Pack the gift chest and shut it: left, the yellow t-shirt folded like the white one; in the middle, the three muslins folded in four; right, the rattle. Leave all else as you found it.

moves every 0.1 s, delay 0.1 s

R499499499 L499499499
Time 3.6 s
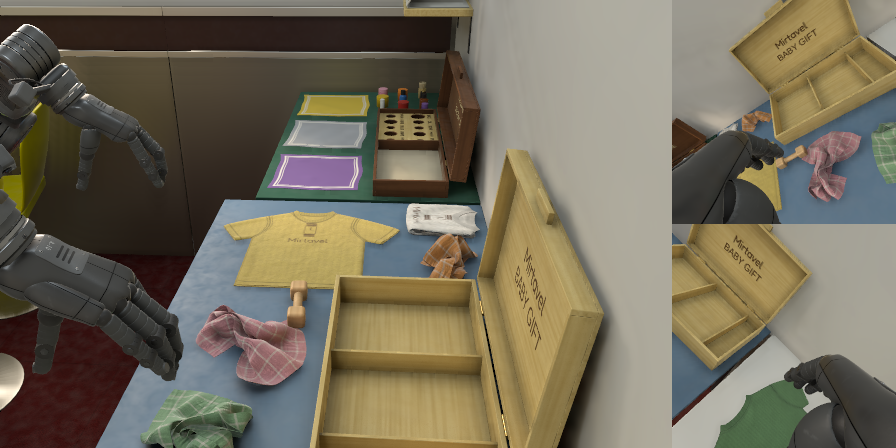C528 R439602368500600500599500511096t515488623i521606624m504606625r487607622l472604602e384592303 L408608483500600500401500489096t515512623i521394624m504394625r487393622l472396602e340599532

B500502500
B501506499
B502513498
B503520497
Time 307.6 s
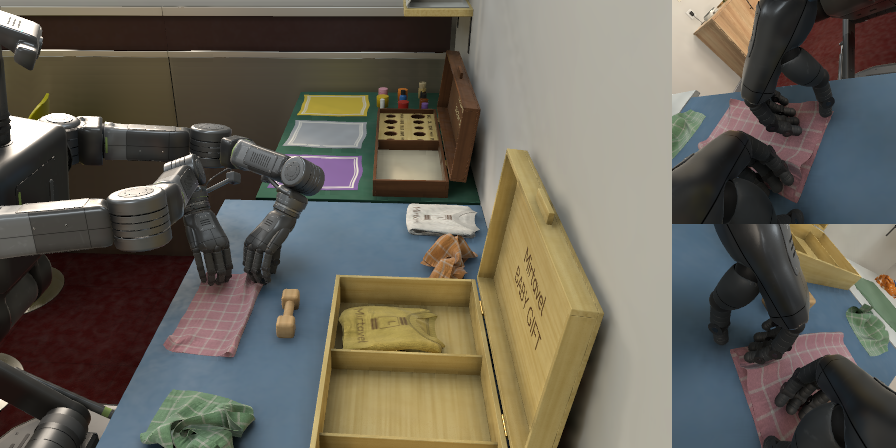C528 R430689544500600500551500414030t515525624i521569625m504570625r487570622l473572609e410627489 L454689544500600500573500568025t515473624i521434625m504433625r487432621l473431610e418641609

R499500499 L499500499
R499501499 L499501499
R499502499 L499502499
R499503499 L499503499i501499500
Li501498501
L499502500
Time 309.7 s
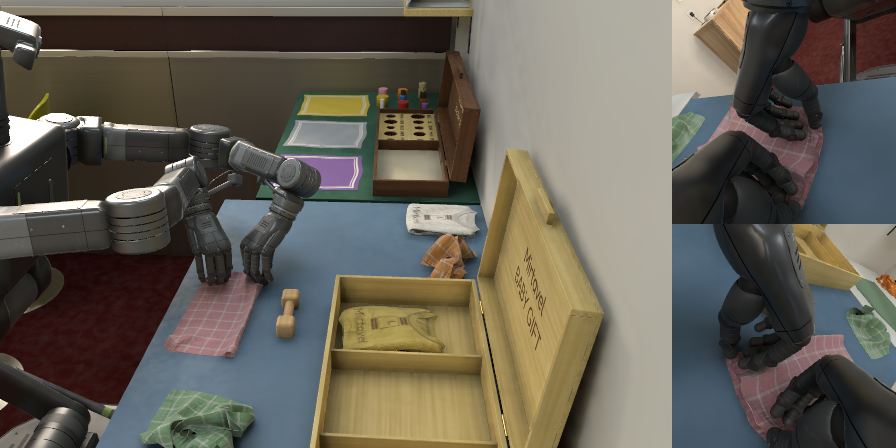C528 R431689541500600501551501414004t515535625i521554626m504554625r487554622l472555610e410627486 L452689542500600500573500568002t515464625i521447625m504447625r487445621l472449609e418642609

Ri500494499m500495500r500494500l500494500 Lt500493500i500505500m500505500r500505500
Rt500506500i500495499m500495500r500494500 Lt500493499i500505499m500505500r500505500
Rt500503499i500498499m500499500 Lt500492499r500505500
Rt502516495i499492497m500496498 L499503500t500491497m500502499r500504500
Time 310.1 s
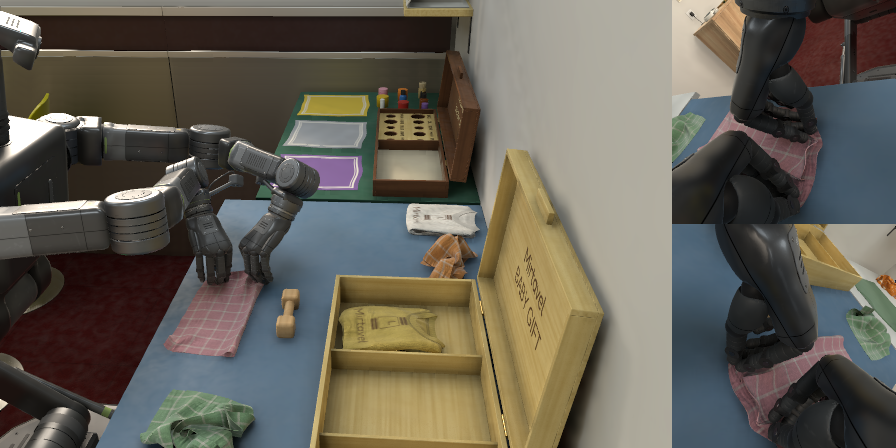C528 R432689540500600501551500414000t515538626i522550626m504550626r487548622l472549610e410627486 L451689542500600500573500568000t515460626i521450625m504452626r487450621l473451609e418642609

Rt503528488i498486494m501492496 Lt502479492i499510496m501504497
Rt505537482i498482491m501490495 Lt504468485i498516493m501507496
Lt505467483i498518491m501508495
hold
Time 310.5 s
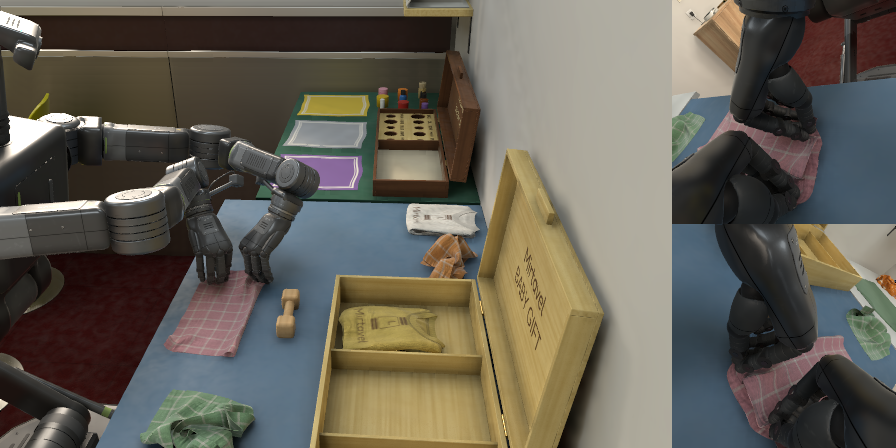C528 R432689540500600501551500414000t514540625i520549625m504550625r487547622l472549610e410627486 L451689542500600500573500568000t514454624i522450626m505452625r487453621l473451609e418642609

hold
Ri499481491
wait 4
R498500499499500500500 L499500499
R498498499 L500498499499499501500
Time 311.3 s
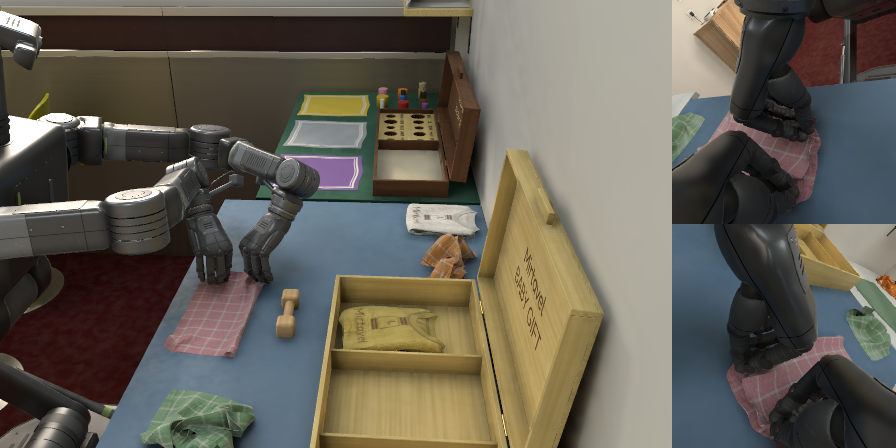C528 R432689540500600500551500414000t514540625i520550625m504550626r487547622l472549610e410627486 L451689542500600500573500568000t514454624i521449626m506452625r487453621l473451609e418642609

R498494500498500499500 L500494498498499501500
R497489501497500498500t506527485 L500489498498499502500t505471484i498520491
R496485502497500498500 L500484498498499502500
R496484502496500498500t506526486i498481491 L501483498497499503500
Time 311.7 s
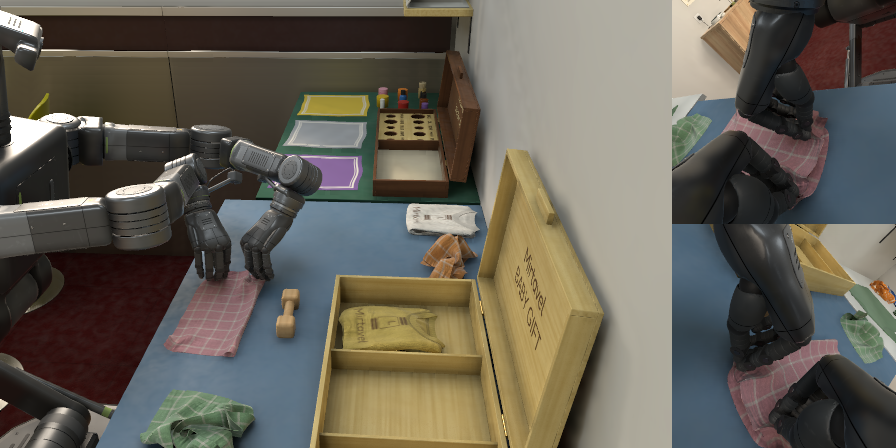C528 R431685541502600496551496414000t513548622i521550625m504548625r487547622l472549610e410625488 L452685542497600498572504569000t515453623i521448626m506452625r487453621l473451609e418641609

R497485501496500498500e498485509 L501485498497499503500
R497487501497500498500e498485508 L501488498498499502500
R498490500t503502499i499497498m501500499r500504500l500504500e498488506 L500490499498500501500
R498493500499500499500t502495502i499501500m500502500e498492504 L500492499499500501500t501498499i500504499m498499500r500496500l500497500
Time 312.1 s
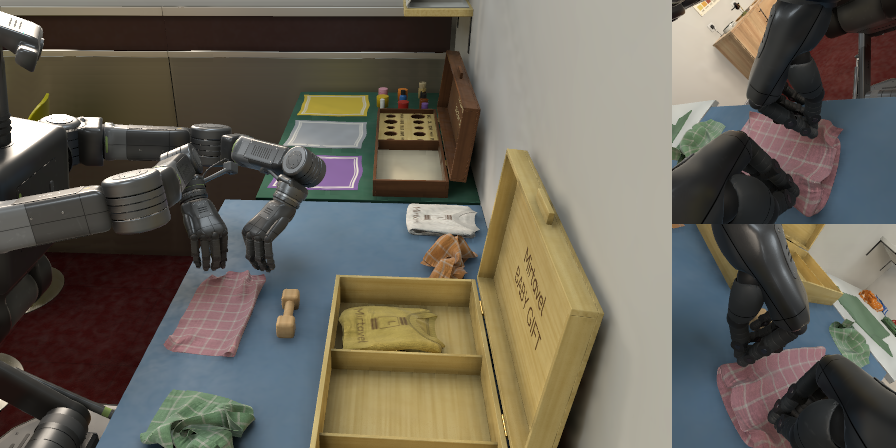C528 R430680541505600492551491414000t513547623i522550626m504549625r487547622l472550610e409619491 L452680541494600494571509570000t515453623i521448626m506452625r487453621l473451609e419640608

Rt503510496i498492496m501498498 Lt500500499i500503499l500496500
Rt504519492i498486494m501495497 Lt500501499i500502499m498498500
R499499499t502511495i499491496m500497498
Rt501502499i500495499m499499500
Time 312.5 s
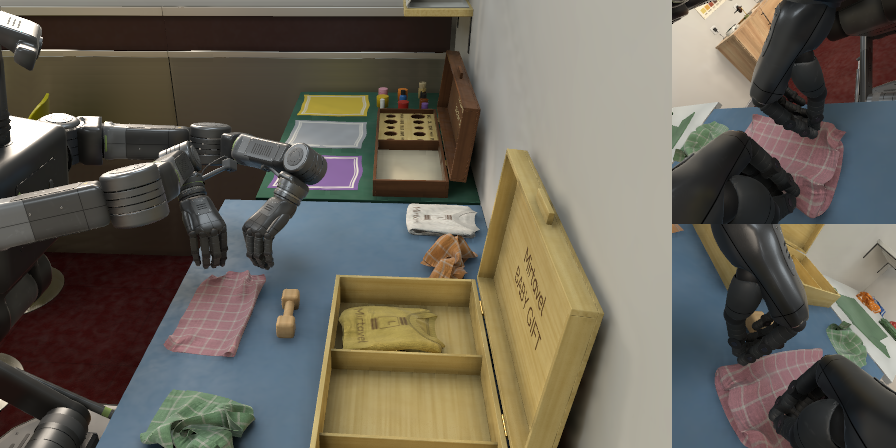C528 R430679542505599491551490414000t514548622i522552626m504550625r487551622l472553610e409618492 L453679541493600493571510570000t514456623i522448626m503450625r487449621l473447609e419640608

Rt501497500i500498499m499500500 Lt500498499
hold
Rt500497500i499499499m500501500
Rt501500500m500501500 L498499499
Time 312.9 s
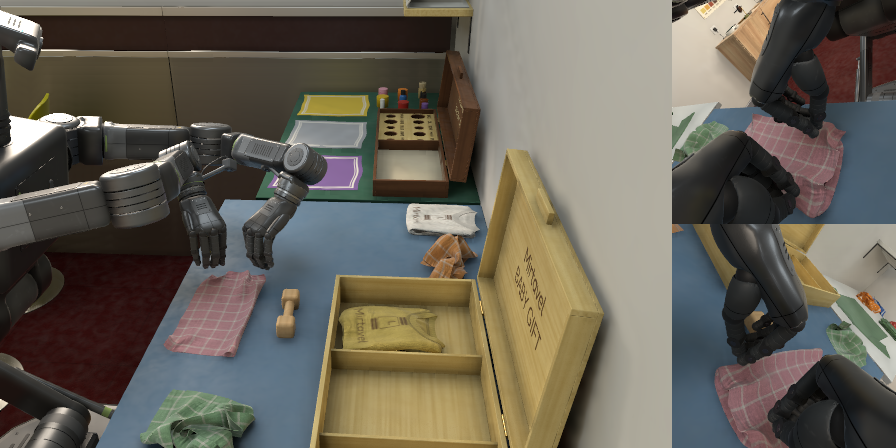C528 R430679542505599491551490414000t513543623i522549625m503551625r487551622l472553610e409618492 L453679541493600493571510570000t514456623i522448626m503449625r487449621l473447609e419640608

Rt501502499i500501500 Lm500501500
Rm500499500
hold
Rt501502499
R499499498500501500500t501498500i501506502m500502500r500504500l500503501 L499497501500499500500t500501500i500499501m500498501r500497501l499498501
R499498497t501483502i502520504m500517502r499516502l498514503 L501495504500497499500t500513501i501489502m500487502r500491501l499491501
R500496495502502501500t501467502i502536503m500528502r499533501l499531501 L503491508501494498500t500525501i502477501m500479501r500481501l498479501
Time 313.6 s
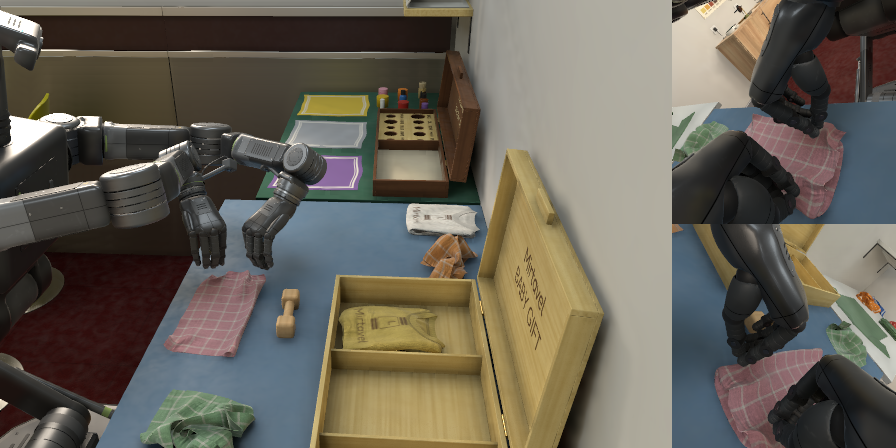C528 R430679541505599491550490414000t513541623i522552626m503553626r487553622l472555610e409618491 L452679541493600493570510570000t514457623i522447626m503449626r487447622l472446610e418640609

R500495492503503502500t500464500i501535499m501533499r500533499l500527499 L504487512503491498500t500527500i500477499m501476499r500479500l500481500
R500494489504505502500t501476499i499524497m501521498r501521498l502520496 L506484516504488498500t501517500i499483499r500486499
R499493487504506502500t501490499i498508497m501511498l502511497 L507482519504486497500i498493499r500491499l502491499
R499494486504507502500i498503498l501506498 L507481520503485497500l501494499
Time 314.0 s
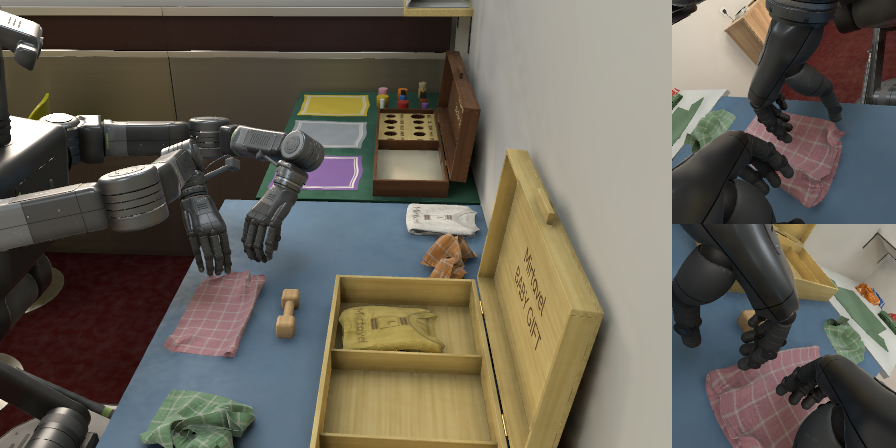C528 R430677538502600496546495411068t514504624i523588627m504587626r487588622l471587610e410617486 L455674547497600497560504580047t514484624i522422626m504423625r487426622l472425610e417636617

R500495487503507501500 L505481520502484498500r500497500e492488524
R500497487502507501500r500501500e500497488 L503484519502484499500
R500498486501507501500e500497491 L501486517501483499500t501499500i500501499
R501499485501508500500t501501501i500499500e499494491 L500488516500483499500
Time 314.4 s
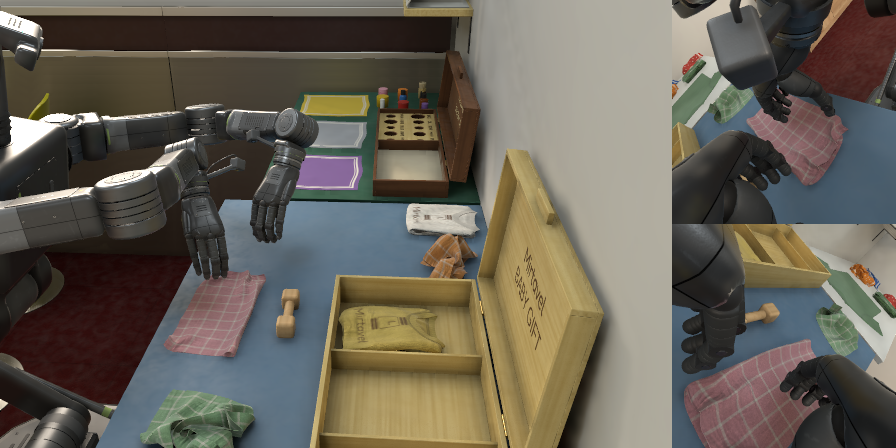C528 R431676533500600499536500407071t514503624i521590626m504589625r487589622l472591608e410616481 L458667556500600500540500592049t514485624i521421626m504422625r487422622l472420609e413632627

R501500484500510500500e498490492 L499489516500484499500
R502500483500511500500t500501500e497486494 L498489515500484500500
R503500483500511500500e497486495 L498490514500484500500
R503500483500511500500e497487495 L497490514500483500500
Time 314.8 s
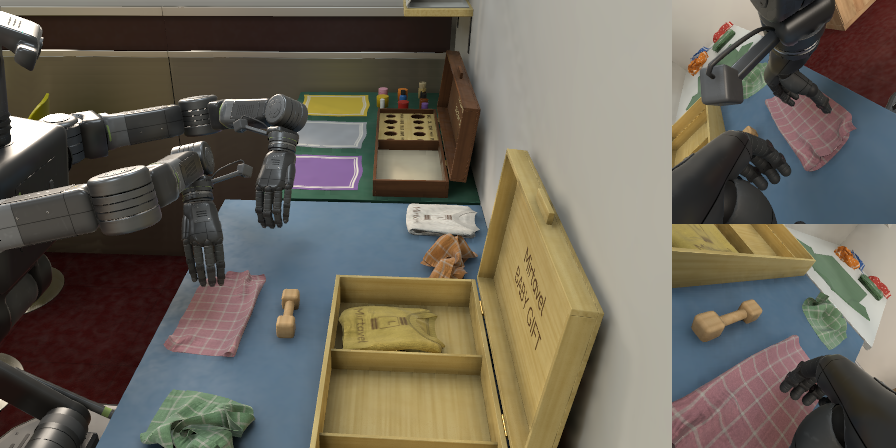C528 R432676526500600500523500403070t515504625i521589626m504589625r487590622l472591608e409611477 L457663563501600500516500599047t515484624i521422625m504422625r487422622l472420609e407630636

R503501483500511500500e497488496 L497491514500483500500
R503501484500511500500e496486498 L496490513500484500500
R502502484500511500500e496487498 L496491513500484500500
R502502485500510500500e497491497 L495492512500483500500
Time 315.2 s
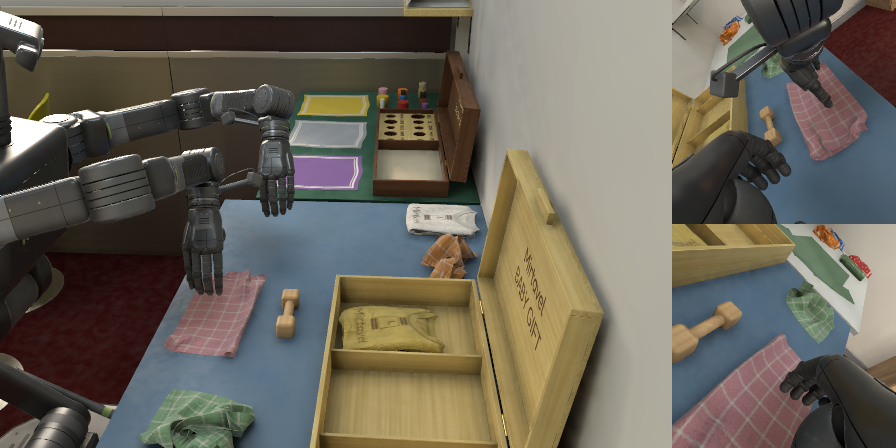C528 R433677521500600500508500400070t515504624i521589626m504589625r487590622l472591608e407607476 L457659568501600500495500600047t515484624i521422625m504422625r487422622l472420609e403629642

R502502487500509500500 L494492511500483500500
R502502489500508500500 L494492510500483500500
R501503491500506500500 L495492509500484500500
R500504493500504500500 L494493508500484500500
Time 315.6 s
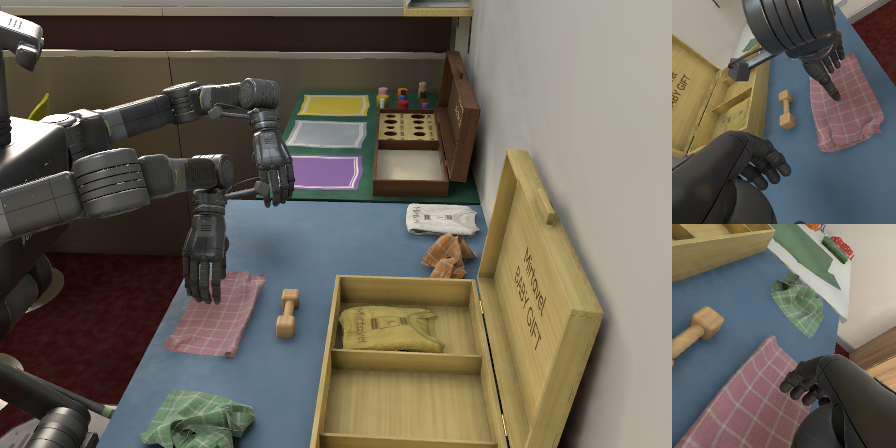C528 R435679515500600500494500400070t515504624i521589626m504589625r487590622l472591608e407605473 L455656574501600500467500595047t515484624i521422625m504422625r487422622l472420609e395627650

R500504496 L493493507500483500500
R500506498 L492493507500483500500
R499510499 L491493506500484500500
R499513500 L491494504500485500500
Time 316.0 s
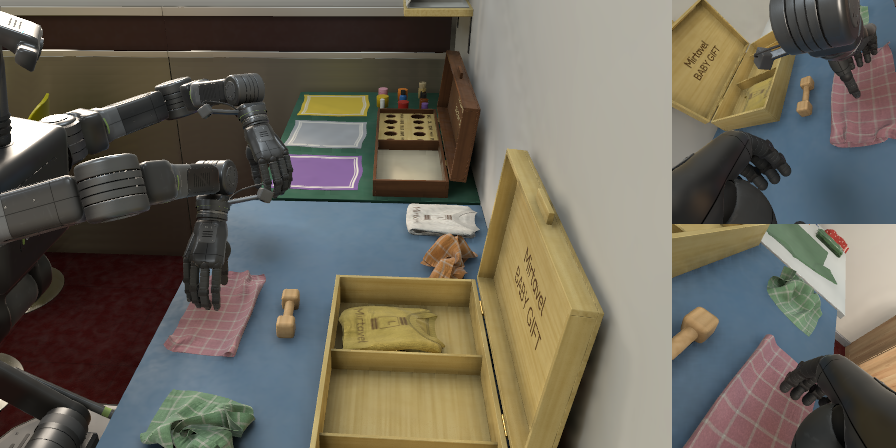C528 R435681514500600500491500400070t515504624i521589626m504589625r487590622l472591608e407607473 L452654577501600500448500585047t515484624i521422625m504422625r487422622l472420609e391626654

R499513500 L491495503500487500500e491493506
R499510499 L492496502500489500500
R499506499 L494496501500492500500
R499504499 L496498500
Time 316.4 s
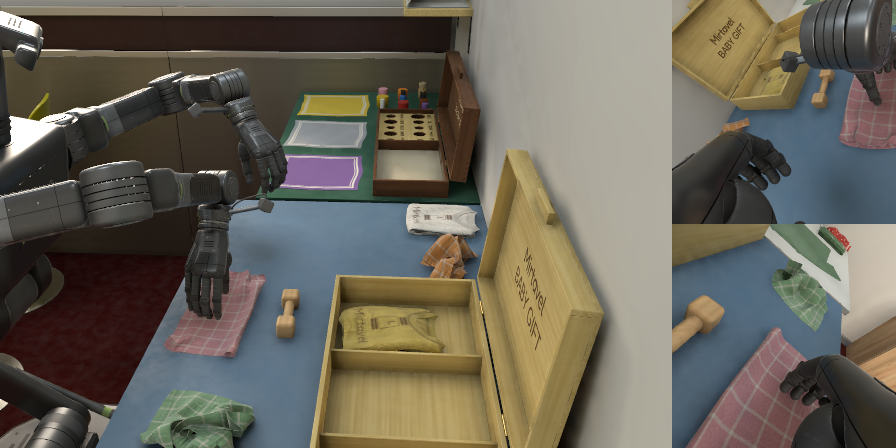C528 R435686514500600500491500400070t515504624i521589626m504589625r487590622l472591608e408610474 L449652579501600500431501572047t515484624i521422625m504422625r487422622l472420609e387623657

L498499500501499500500
hold
L499499499500500500500
hold
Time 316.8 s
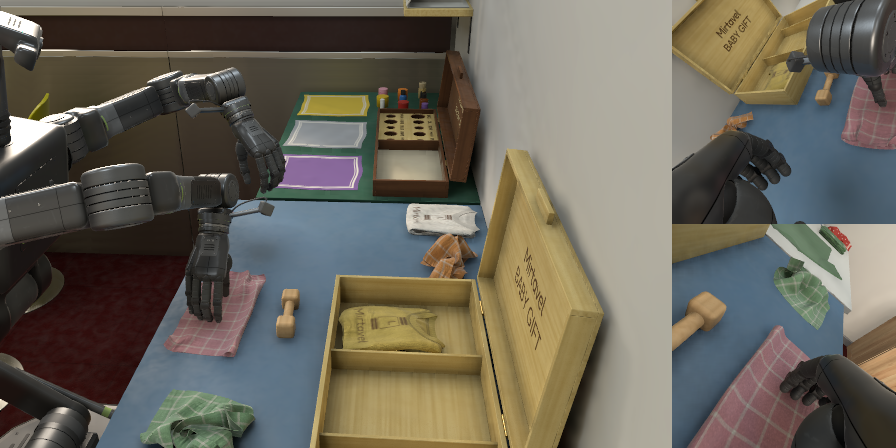C528 R435687514500600500491500400070t515504624i521589626m504589625r487590622l472591608e408610474 L448652579500600500429500571047t515484624i521422625m504422625r487422622l472420609e386623657

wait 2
R498502499
R498505499
R498506499
R499505500
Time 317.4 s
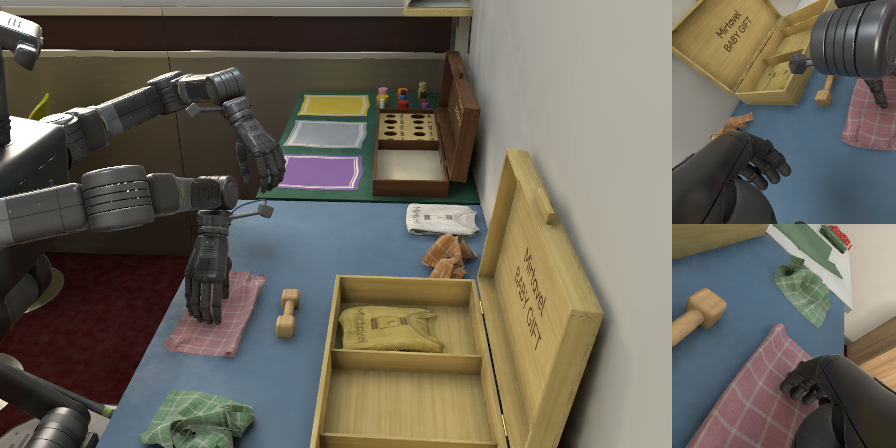C528 R435689514500600500491500400070t515504624i521589626m504589625r487590622l472591608e409611474 L448652579500600500430500571047t515484624i521422625m504422625r487422622l472420609e386623657

R499505500500500499500
hold
R499504499
R499503499
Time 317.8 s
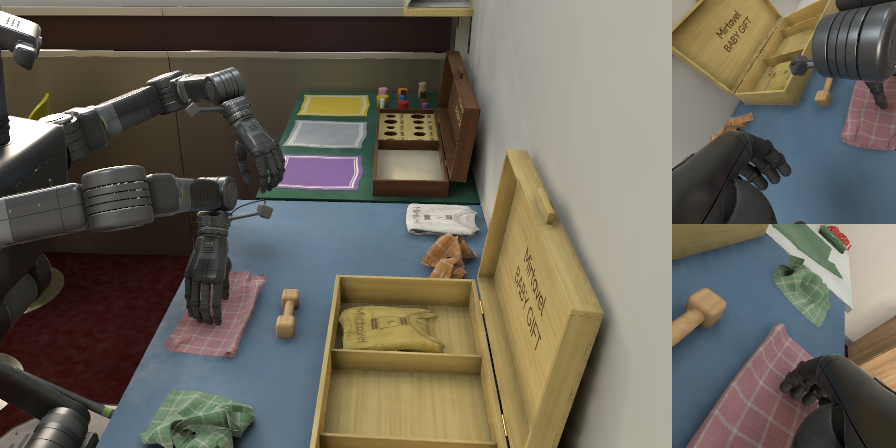C528 R435689514501600499491500400070t515505624i521589626m504589625r487590622l472591608e409611474 L448652579501600500430500571047t515484624i521422625m504422625r487422622l472420609e387623657

Rm500500501
R499502500t501500500 L499498499
hold
Rt501500501m500500501
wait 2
R499503499t501501500i500498500m500497501r500498500l500495501
Rt500502500i500496500m500495500r500495500l500492501
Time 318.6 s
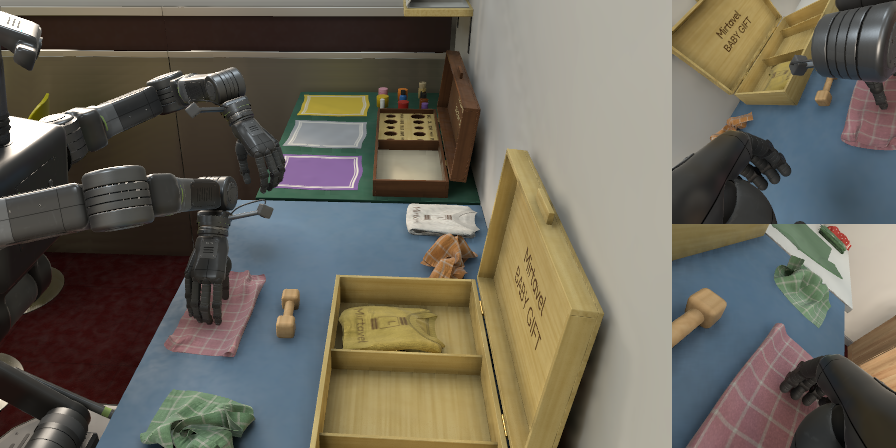C528 R435689514500600500491500400069t515505625i521589626m504589625r487590622l472591608e409611474 L448652579500600500430500571047t515484624i521422625m504422625r487422622l472420609e387623657

Ri500496500
R499502500t500503500i500496500m500495500r500495500l500495500
Ri500495500m500495500r500495500l500496500
Rt500503500r500495500l500496500
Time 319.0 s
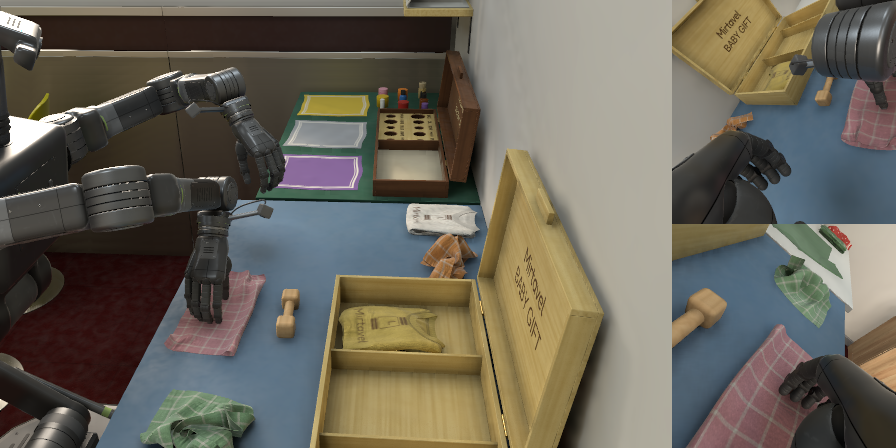C528 R435689514500600500491500400065t515505625i521585626m504586625r487585622l472582609e409611474 L448652579500600500430500571047t515484624i521422625m504422625r487422622l472420609e387623657

Rt501503500i500495500m500495501r500495500l500496500
R499503499t501504500i500495500m500495501r500495500l500496500
Ri500495500m500495500r500495500l500496500
Rt500504500i500495500m500495500r500495500l500495500
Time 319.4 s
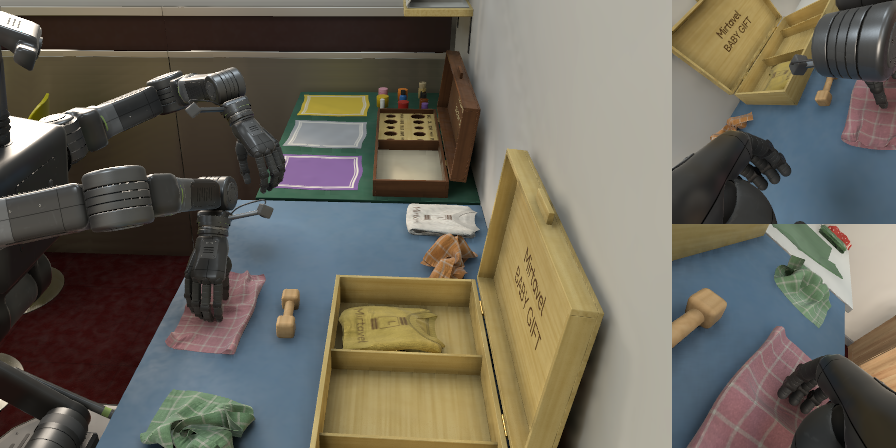C528 R435689514500600500491500400057t515508625i521579626m504580625r487577622l472576609e409611474 L448652579500600500430500571047t515484624i521422625m504422625r487422622l472420609e387623657

Rt500505500i500495500m500495500r500494500l501495500
R499502499i500495500m500495500r500494500l501495500
Rt500506500i500494500m500495500r500494500l500495500
Rt500506500i500494500m500495500r500494500l500495500
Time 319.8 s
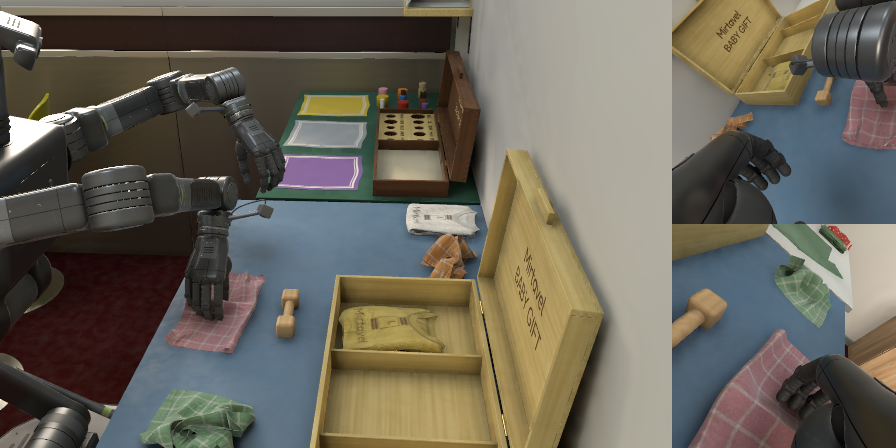C528 R435689514501600500491500400049t515510625i521574626m504574625r487570622l473570609e409611474 L448652579500600500430500571047t515484624i521422625m504422625r487422622l472420609e387623657

Rt500506500i500494500m500496500r500494500l500495500
Rt501507500i500494500m500496500r500494500l500495500
Rt501507500i500494500m500496500r500494500l500495500
Rt500507500i500494500m500496501r500494500l500494500
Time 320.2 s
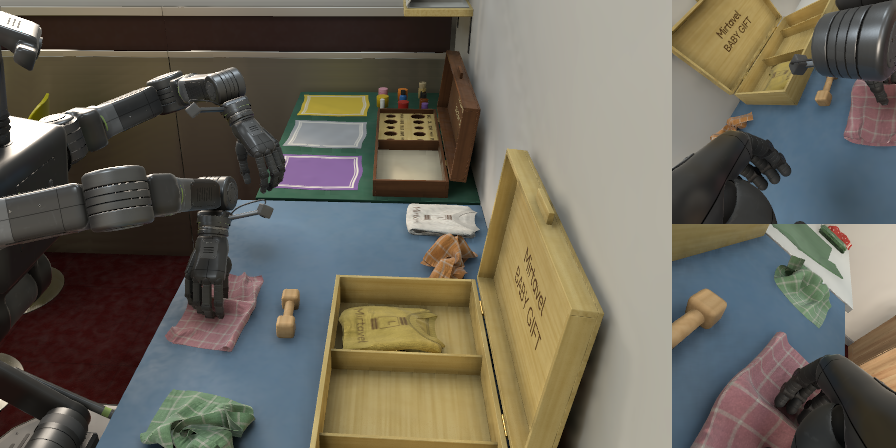C528 R435689514501600500491500400037t515516625i521567626m504569625r487562622l472563609e409611474 L448652579500600500430500571047t515484624i521422625m504422625r487422622l472420609e387623657

Rt500507500i500494500m500496501r500494500l500494500
Rt500507500i500493500m500495500r500494500l500494500
Rt500508500i500493500m500494500r500494500l500494500
Rt500508500i500493500m500494500r500494499l500494500
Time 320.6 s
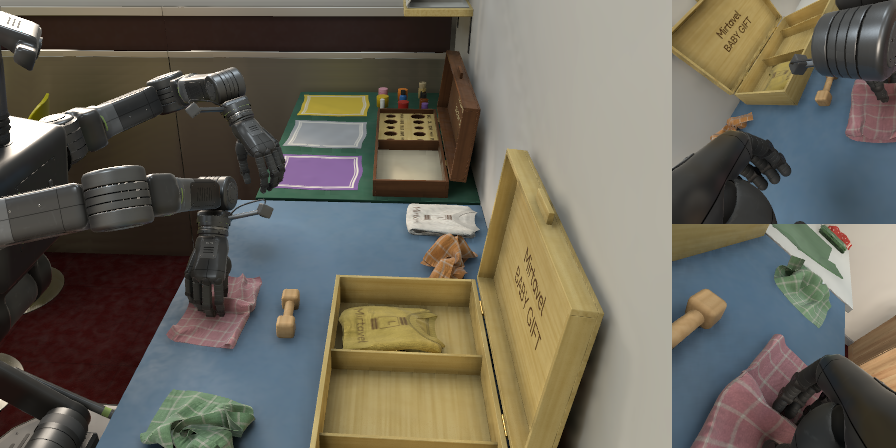C528 R435689514501600500491500400026t515522625i521561626m504564626r487555622l472557610e409611474 L448652579500600500430500571047t515484624i521422625m504422625r487422622l472420609e387623657

Rt500508500i500492500m500495500r500494499l501494500
Rt500508499i500492499m500494499
Rt500509500i500491498m500494500r500497500
Rt500508499m500495500
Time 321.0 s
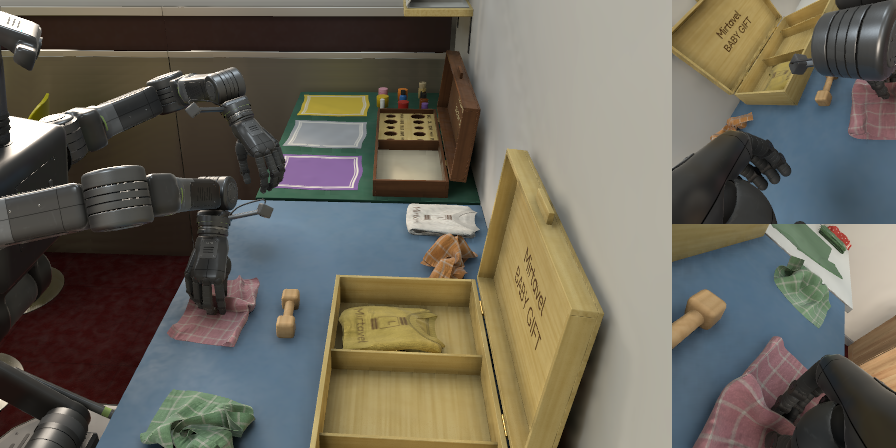C528 R435689514501600500491500400008t515531625i521552626m504555625r487548621l473549610e409611474 L448652579500600500430500571047t515484624i521422625m504422625r487422622l472420609e387623657

R498502499t500503500m500495500
Rm500494500
Rt500505499m500499500
Rt501518495i499492497m500497498
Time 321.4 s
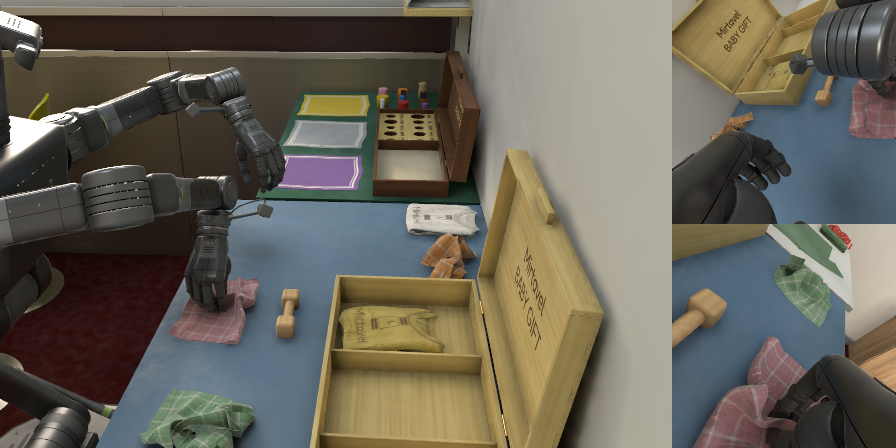C528 R435689514501600500491500400002t515532625i521549625m504549626r487547621l473549610e408611474 L448652579500600500430500571047t515484624i521422625m504422625r487422622l472420609e387623657

Rt503529489i498486494m501495496
Rt504536483i497481491m501492495
Rt504536483
R499503499
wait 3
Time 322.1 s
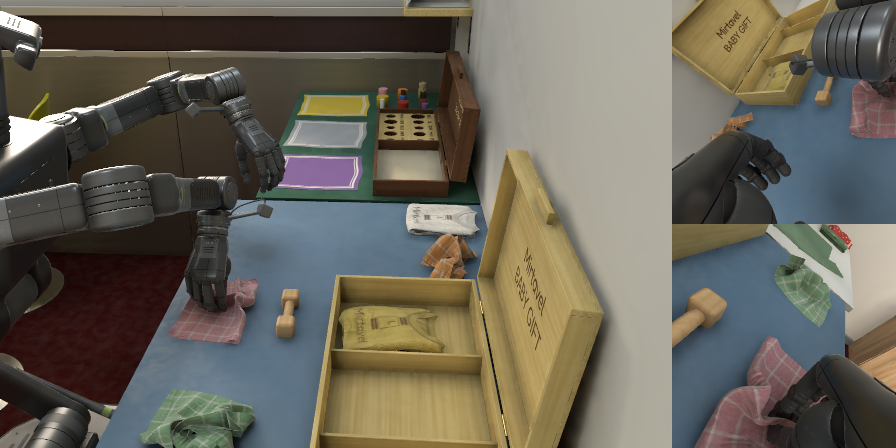C528 R435689514501600500491500400000t515535625i522549625m504550625r487547622l473549610e409611474 L448652579500600500430500571047t515484624i521422625m504422625r487422622l472420609e387623657

hold
hold
R499502498
hold
hold
R499503499
hold
hold
hold
R499502499
hold
R499503499
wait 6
R499502498
hold
R499503499
hold
hold
R499500499
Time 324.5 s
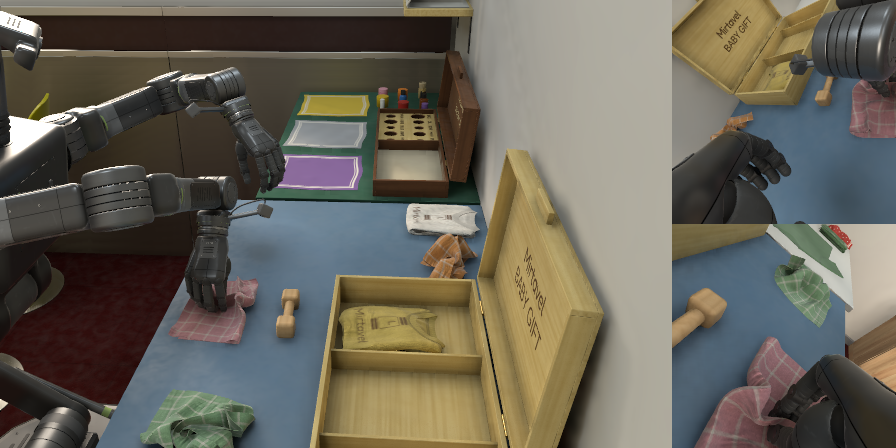C528 R435689514501600500491500400000t515535625i522549625m504550625r487547622l473549610e409611474 L448652579500600500430500571047t515484624i521422625m504422625r487422622l472420609e387623657

R499497499
R499492499
R499487499
R498482499m500491495
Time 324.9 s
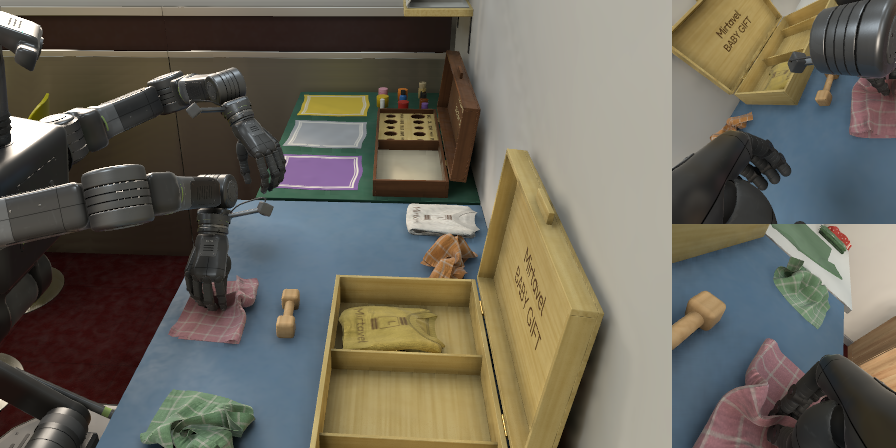C528 R435686514500600500491500400000t515536625i522549625m504550625r487547622l473549610e408610474 L448652579500600500430500571047t515484624i521422625m504422625r487422622l472420609e387623657

R498481499
R499482499
R500485499t504536483
R499488499
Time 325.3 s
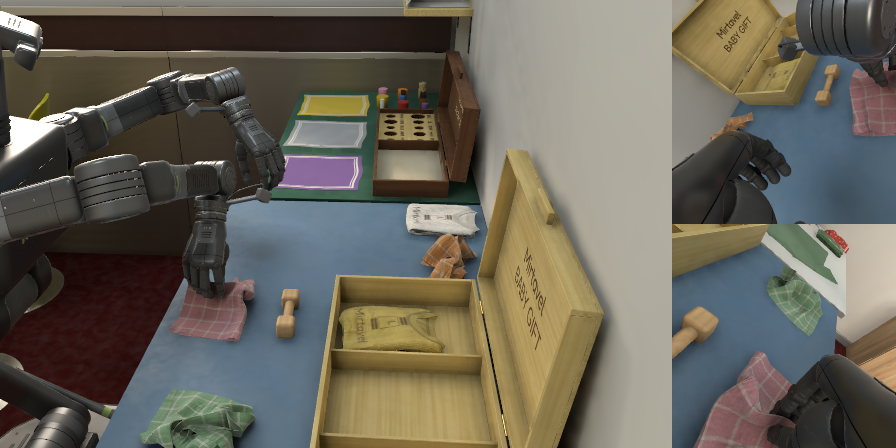C528 R435680514500600500491500400000t515536625i522549625m502549625r487547622l473549610e407607473 L448652579501600500430500571047t515484624i521422625m504422625r487422622l472420609e386623657

R499492499
hold
R499498499
hold
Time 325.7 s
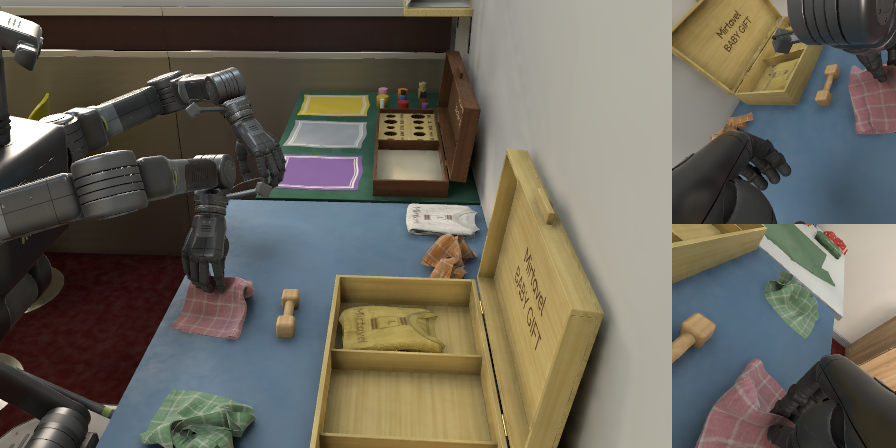C528 R435677514500600500491500400000t515536625i522549625m502549625r487547622l473549610e407605473 L448652579500600500430500571047t515484624i521422625m504422625r487422622l472420609e387623657

hold
R499494500e498494502
R499487499e496486504
R499478499e493480505
R499472499e492480502
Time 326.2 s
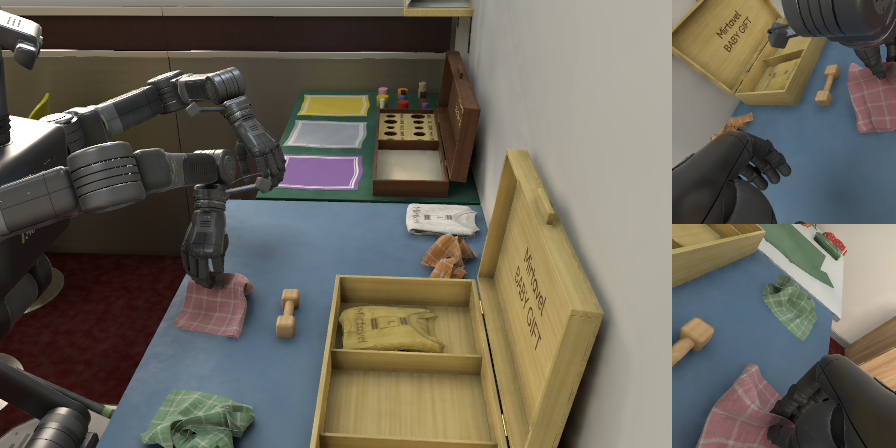C528 R435672514500600500491500400000t515536625i522549625m502549625r487547622l473549610e405600473 L448652579500600500430500571047t515484624i521422625m504422625r487422622l472420609e387623657

R499468498500499501500e491479502
R499467498e488475503
R500473497500498500500e489479501
R499481497500496500500e492486499
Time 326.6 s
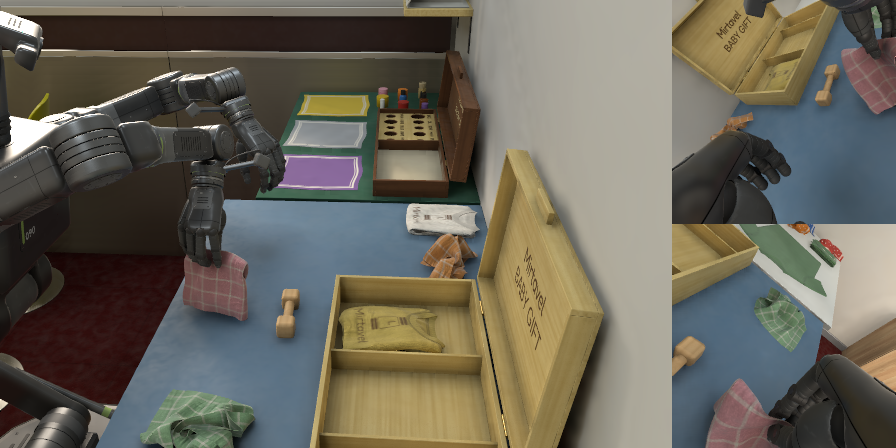C528 R435660513500600500493500400000t515536625i522549625m502549625r487547622l473549610e400590474 L448652579500600500430500571047t515484624i521422625m504422625r487422622l472420609e387623657

R499485496500494500500
R500486495500491500500
R499488494500489500500
R499489493500487500500
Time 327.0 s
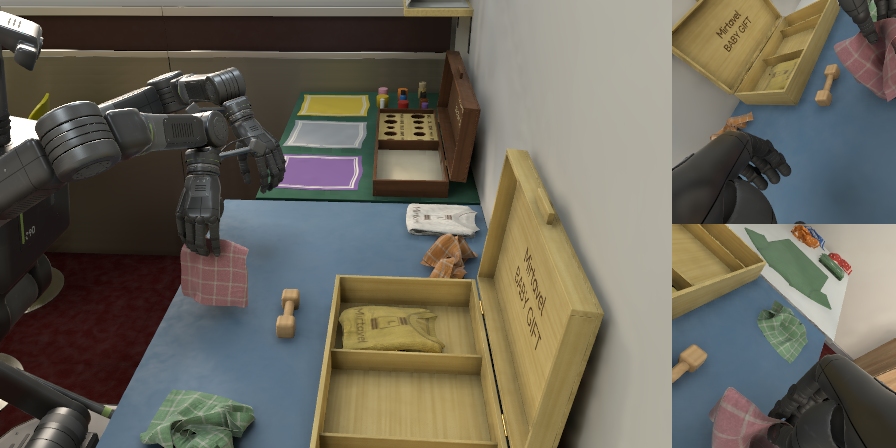C528 R435655511500600500505500400000t515536625i522549625m502549625r487547622l473549610e398586471 L448652579500600500430500571047t515484624i521422625m504422625r487422622l472420609e387623657

R499490492500485500500
R499491491500484500500
R499491491500483500500
R500492491501482500500
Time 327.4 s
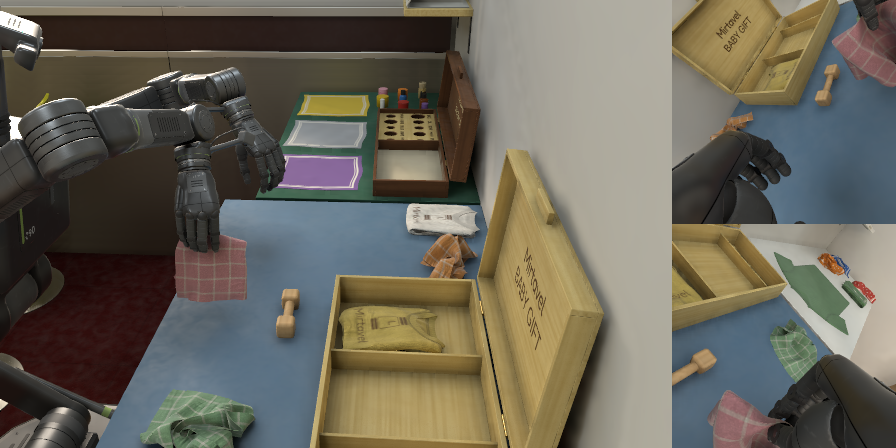C528 R435651508499600500528500404000t515536625i522549625m502549625r487547622l473549610e395584464 L448652579500600500430500571047t515484624i521422625m504422625r487422622l472420609e387623657

R500494490501482500500
R499495490500482499500m503491496
R499495491500483499500
R499496491500484500500
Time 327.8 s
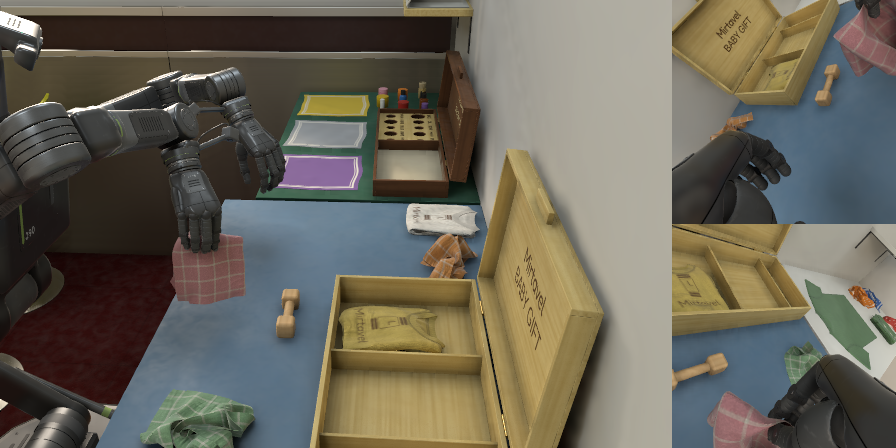C528 R435649505500600500550500413000t515536625i522549625m504550625r487547622l473549610e392583458 L448652579500600500430500571047t515484624i521422625m504422625r487422622l472420609e387623657

R500498491500484500500
R500499491500485500500
R500499491500486500500e491500482
R499499491500486500500
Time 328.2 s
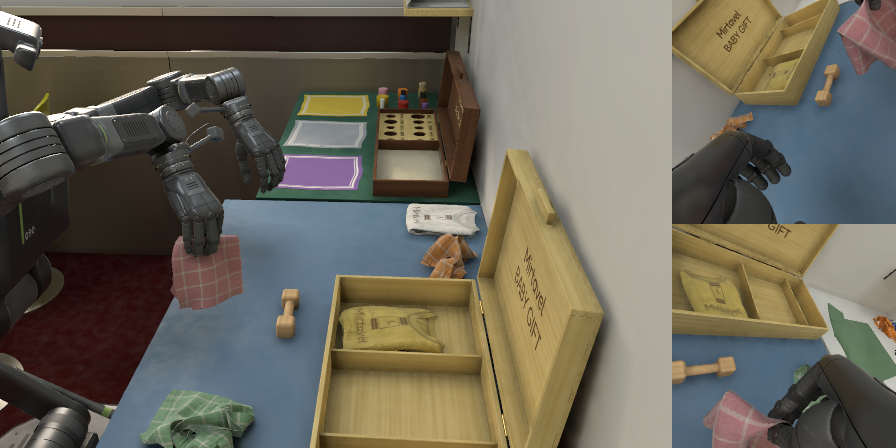C528 R436649502500600500568500427000t515536625i522549625m506550626r487547622l473549610e390583450 L448652579500600500430500571047t515484624i521422625m504422625r487422622l472420609e386623657

R499499491500486500500
R500499491500486500500
R501499491501486500500e494511478
R501499491501485500500e493512477
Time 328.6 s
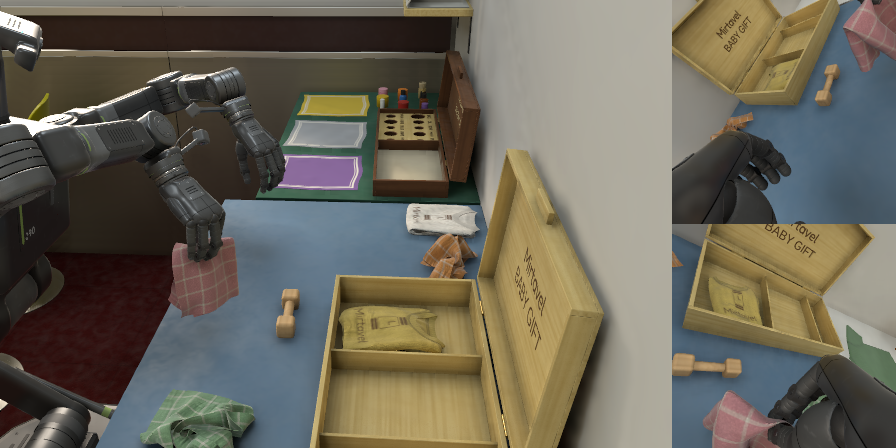C528 R436649498500600500582500442000t515536625i522549625m506550626r487547622l473549610e386584442 L448652579500600500430500571047t515484624i521422625m504422625r487422622l472420609e387624657

R500499490500486499500e492511478
R500499490500486499500e491509481
R500499490500486500500
R501499490500485500500
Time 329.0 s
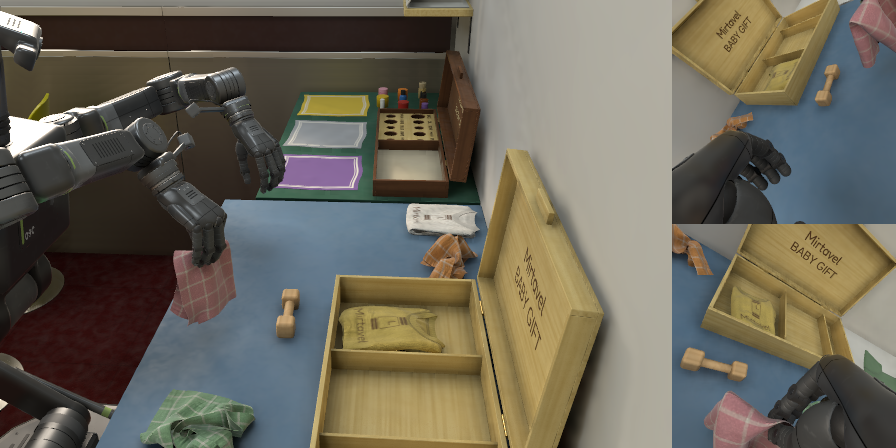C528 R437648494500600500593500463000t514536625i522549625m506550626r487547622l473549610e381590431 L448652579500600500430500571047t515484624i521422625m504422625r487422622l472420609e386623657

R501499490500485500500
R501499490500486500500
R500499491500488500500
R500499493501490500500
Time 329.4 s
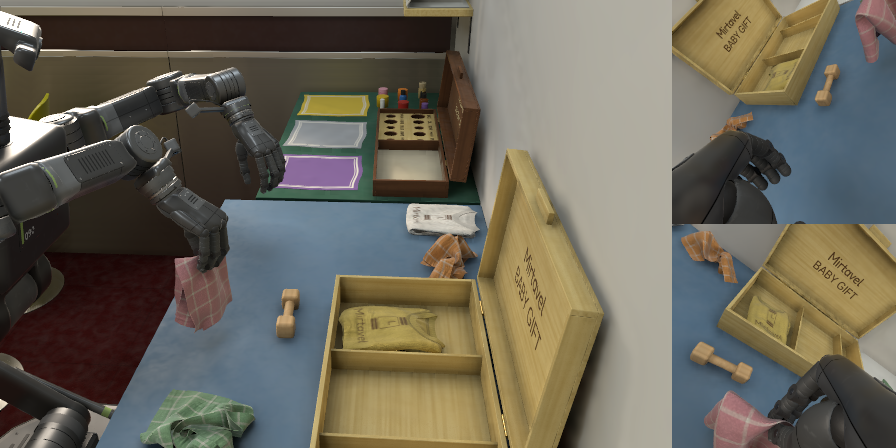C528 R438649490500600499598500482000t514536625i522549625m506550626r487547622l473549610e377594423 L448652579500600500430500571047t515484624i521422625m504422625r487422622l472420609e386623657

R500499495501492500500
R500499496500495500500
hold
R499499499500499500500
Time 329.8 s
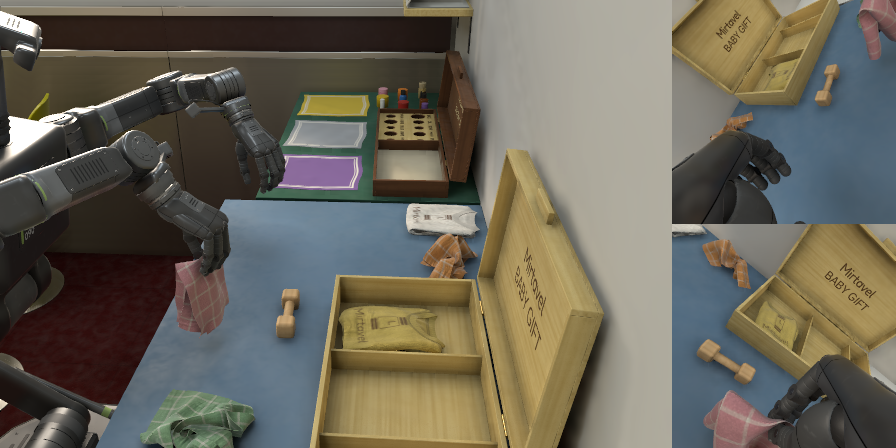C528 R438649489500600500600500491000t514536625i522549625m506550626r487547622l473549610e375596421 L448652579500600500430500571047t515484624i521422625m504422625r487422622l472420609e386623657

hold
hold
hold
hold
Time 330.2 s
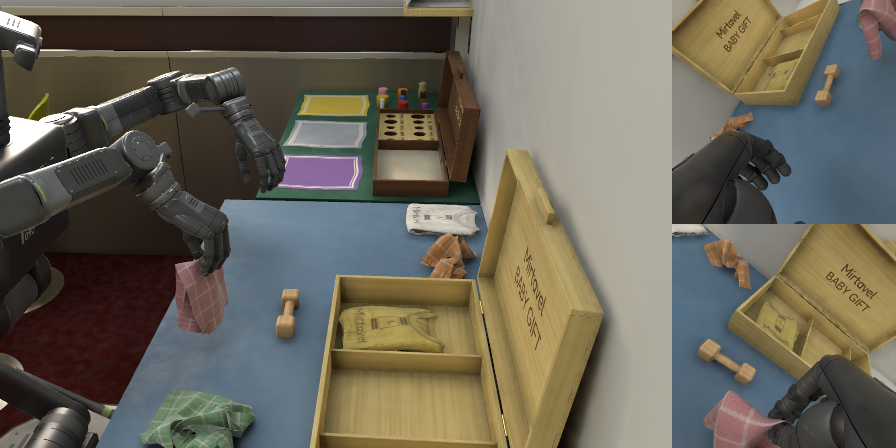C528 R438649488500600500600500491000t514536625i522549625m506550626r487547622l473549610e375596421 L448652579500600500430500571047t515484624i521422625m504422625r487422622l472420609e386623657

B504495500
B512485501
B522473501
B529464501
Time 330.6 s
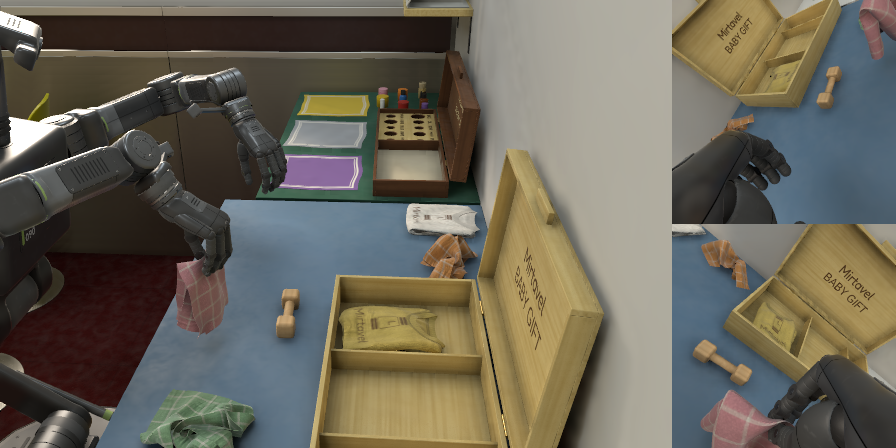C528 R441648484500600499600500491000t514536625i522549625m506550626r487547622l473549610e379596414 L452652574501600499429501571047t515484624i521422625m504422625r487422622l472420609e391623651

B535458501
B537455501
B537454501
B534458501
